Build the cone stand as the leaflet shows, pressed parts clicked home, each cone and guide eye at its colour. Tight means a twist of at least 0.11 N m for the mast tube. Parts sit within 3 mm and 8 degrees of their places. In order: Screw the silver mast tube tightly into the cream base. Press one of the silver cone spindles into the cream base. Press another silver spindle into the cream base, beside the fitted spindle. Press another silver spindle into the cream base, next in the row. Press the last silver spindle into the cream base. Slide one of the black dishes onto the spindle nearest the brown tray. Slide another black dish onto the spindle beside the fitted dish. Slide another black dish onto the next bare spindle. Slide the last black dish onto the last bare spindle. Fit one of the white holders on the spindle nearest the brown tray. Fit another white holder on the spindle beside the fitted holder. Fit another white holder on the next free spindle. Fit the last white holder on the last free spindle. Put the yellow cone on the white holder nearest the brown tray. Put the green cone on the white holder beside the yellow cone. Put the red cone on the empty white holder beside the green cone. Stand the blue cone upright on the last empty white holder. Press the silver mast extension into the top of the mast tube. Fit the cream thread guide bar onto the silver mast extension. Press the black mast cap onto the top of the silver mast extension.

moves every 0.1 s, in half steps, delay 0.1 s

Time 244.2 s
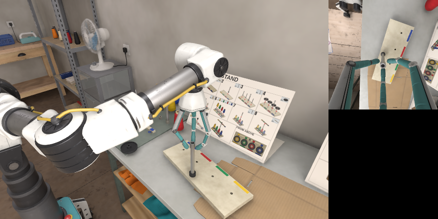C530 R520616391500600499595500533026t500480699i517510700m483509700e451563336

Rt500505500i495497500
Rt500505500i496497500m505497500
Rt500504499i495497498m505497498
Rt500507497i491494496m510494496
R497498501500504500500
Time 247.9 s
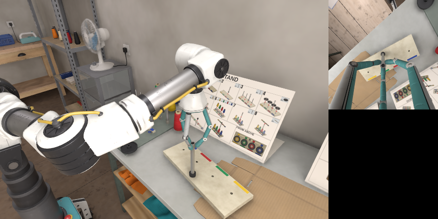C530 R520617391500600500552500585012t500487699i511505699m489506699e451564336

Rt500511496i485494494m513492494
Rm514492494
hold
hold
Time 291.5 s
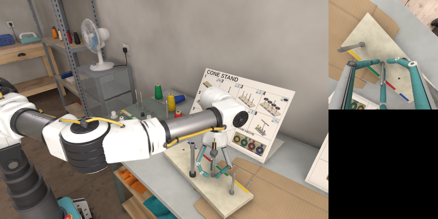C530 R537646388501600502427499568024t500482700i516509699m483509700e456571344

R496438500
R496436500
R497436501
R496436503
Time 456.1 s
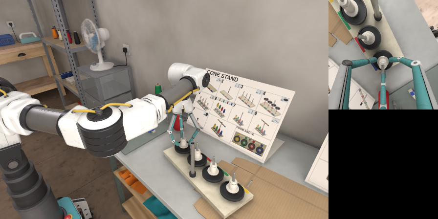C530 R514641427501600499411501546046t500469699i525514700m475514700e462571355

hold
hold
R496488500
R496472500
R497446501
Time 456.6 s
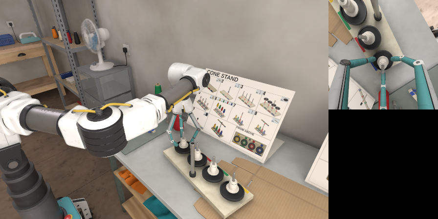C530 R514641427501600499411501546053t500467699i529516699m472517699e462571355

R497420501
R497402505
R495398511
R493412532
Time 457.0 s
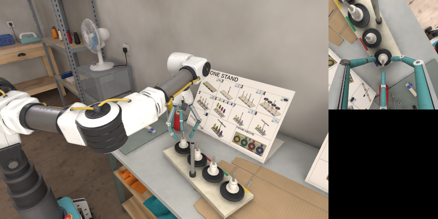C530 R514629427501600499411501547053t500467699i529516699m472517699e462568356

R491440560
R488464590500498500500e520480569
R486480613
R483488627
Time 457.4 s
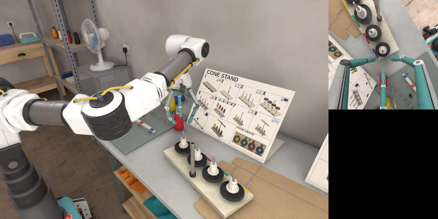C530 R513618436501600499411501546053t500467699i529516699m472517699e464564364

R482490634
R482492635503500499500
R482492635
R482494634
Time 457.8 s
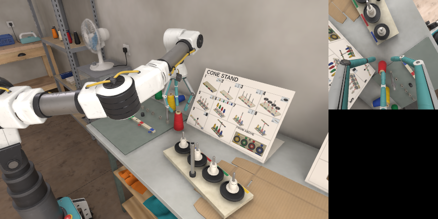C530 R511616458500600499411501546053t500467699i529516699m472517699e468561382

R482494634501498498500
R482494634
R482494635
R482496635504498497500
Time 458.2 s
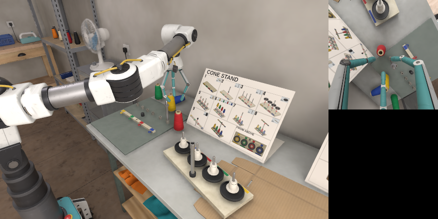C530 R508616481500600500411500545053t500467699i529516699m472517699e467560404

R482498634
R484498625
R485500615
R487510591
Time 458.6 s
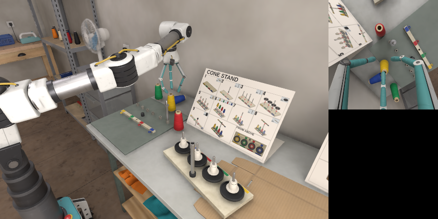C530 R506616504500600501410500544053t500467699i529516699m472517699e460558428

R488524561
R493534532
R497534512
R496526503
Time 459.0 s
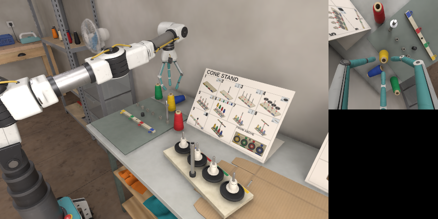C530 R504619517501600501410500544053t500467699i529516699m472517699e451558444

R496516498
R495508497
hold
hold
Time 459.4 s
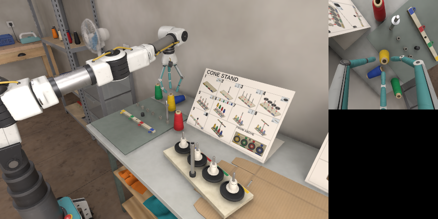C530 R505623518501600501410501544053t500467699i529516699m472517699e452560444

hold
R492510498
R488522497
R488536497
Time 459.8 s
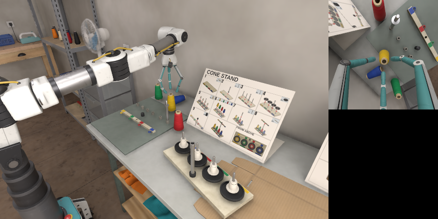C530 R504624518501600501410501544053t500467699i529516699m472517699e452561443

R493540497
R492540498
R494536499
R496522500
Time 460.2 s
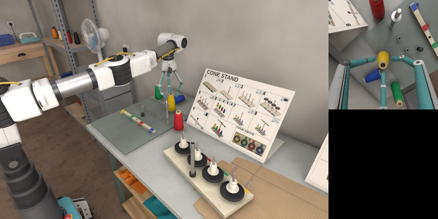C530 R504632518501600501410501544053t500467699i529516699m472517699e454565441

R496510498
hold
hold
hold
hold
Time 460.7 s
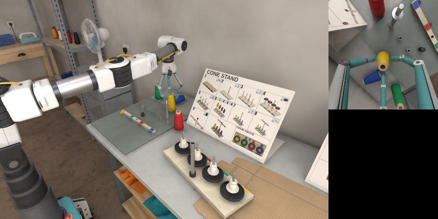C530 R504634518501600501410501544053t500467699i529516699m472517699e454566441

hold
R495496497
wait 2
R495498497
hold
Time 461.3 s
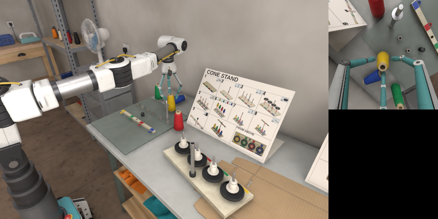C530 R504634517501600501410501544053t500467699i529516699m472517699e455566440

hold
hold
Rt500502500i498499500m502498500
Rt500507500i493496500m507496500
Rt500511500i490494500m509494500
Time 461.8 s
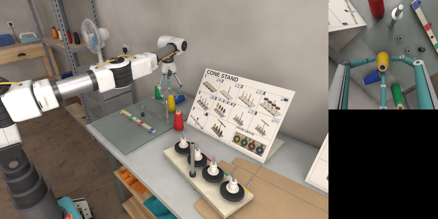C530 R503634517501600501410501544051t500468699i528516699m473516699e455567440

Rt500503500i496498499m504498499
Rt500507498i491495497m510494497
Rt500508498i490495497m511493497
R496494498t500507499i492496499m509495498
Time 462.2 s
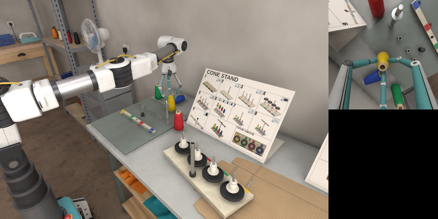C530 R503634517501600501410501544033t500476698i519511698m480512699e455567440

R496480498t500507498i492495498m510494497
R497462496i491495498
R500446487t500507498i491495497m511493497
R504434469500500500500i490495497
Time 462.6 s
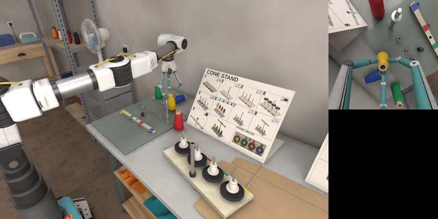C530 R504631517501600501410501544033t500476698i519511699m480512699e455565440

R512428442t500508498i489494496m512492496
R519426418t500510498i487493496m514491495
R525422401m515491495
R528422391i487493496
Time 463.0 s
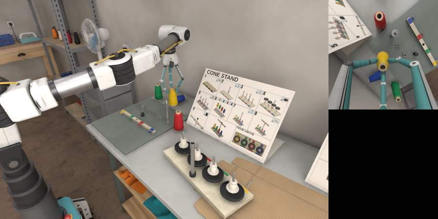C530 R507619507502600501410501544032t500477698i519511699m480512699e459560432

R530424386
R530432381
R533446376
R533460372497500501500
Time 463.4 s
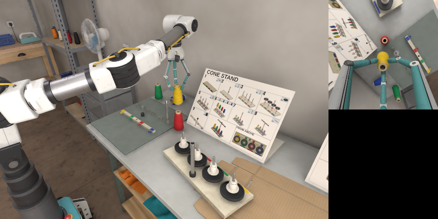C530 R513607488501600502410501544032t500477699i519511699m480512699e464555415

R536474369
R537484367
R537492367
R535494366
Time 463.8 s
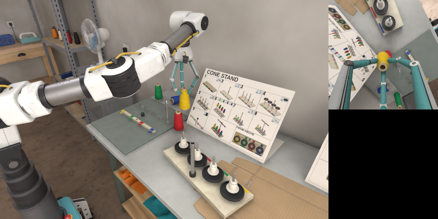C530 R520603465501600501410501544032t500477699i519511699m480512699e467554397

R535496366
R535494366
R535494366i486494496m515490495
R537494367
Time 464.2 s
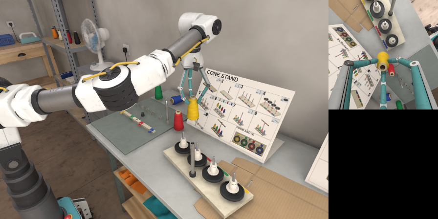C530 R527603442501600501410501544032t500477699i519511699m480512699e467556380

R538496365
R537496367
R535496366498500499500
R535494366
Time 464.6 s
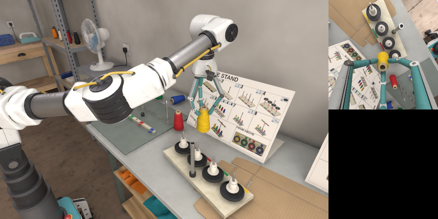C530 R534603419501600501410500544032t500477699i518511699m480511699e465557368

R535490366
R535486366
R536480369
R536476369
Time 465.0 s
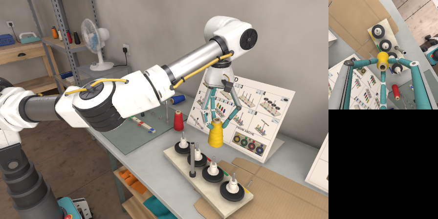C530 R541601395501600501410500544032t500477699i518511699m480511699e462556360

R531476380
R527480393
R519498418
R512516442496500498500
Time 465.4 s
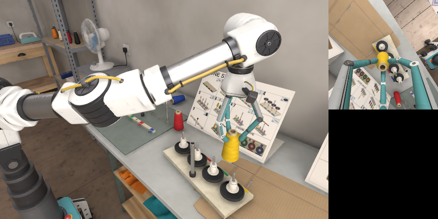C530 R548598375501600501410500544032t500477699i518511699m480511699e461553359

R505526467
R498526486
R495518497
R493512501
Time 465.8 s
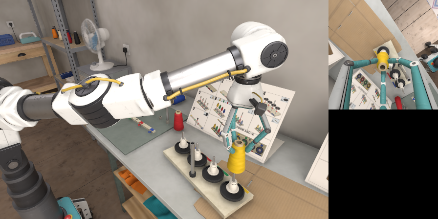C530 R549603369501600500410501544032t500477699i518511699m480511699e461553359

R495506502
hold
hold
R493496501
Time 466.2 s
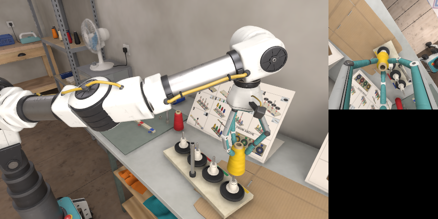C530 R549604369501600499410501544032t500477699i518511699m480511699e461554358

hold
Rm516492495
R493504501
R491520500
R491538500
R491554500
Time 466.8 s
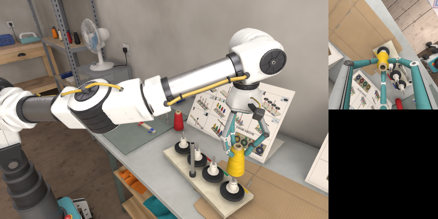C530 R549607369501600499410501544032t500477699i518511699m480512699e461555357

R493556501503500499500
R494548499
R494538499
R496532500
